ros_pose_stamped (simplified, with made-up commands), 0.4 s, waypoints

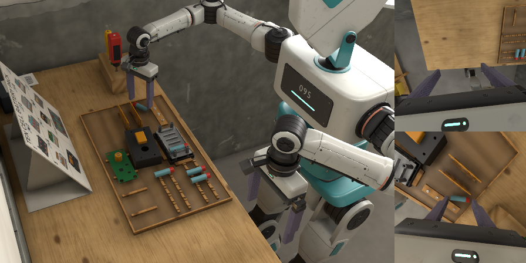R 415 -514 51, 1 0 -100, 43 -90 0, 72. L 441 251 261, 0 0 -100, 0 -100 0, 128. Base. Camera 975 753 1154, -40 -62 -67, -86 50 5
right_pose: {position: {x: 0.4145, y: -0.5144, z: 0.0507}, orientation: {x: -0.976, y: -0.220, z: -0.005, w: 0.001}}
right_gripper: {position: 0.0720}
left_pose: {position: {x: 0.4407, y: 0.2509, z: 0.2611}, orientation: {x: 1.000, y: 0.001, z: 0.000, w: 0.000}}
left_gripper: {position: 0.1280}
base: {forward: 0.0000, left: 0.0000, turn_left: 0.000}

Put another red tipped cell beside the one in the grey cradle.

right_pose: {position: {x: 0.4146, y: -0.5145, z: 0.0335}, orientation: {x: -0.976, y: -0.220, z: -0.001, w: -0.001}}
left_pose: {position: {x: 0.4409, y: 0.2508, z: 0.2610}, orientation: {x: 1.000, y: 0.001, z: 0.000, w: 0.000}}
base: {forward: -0.0005, left: 0.0001, turn_left: 0.000}
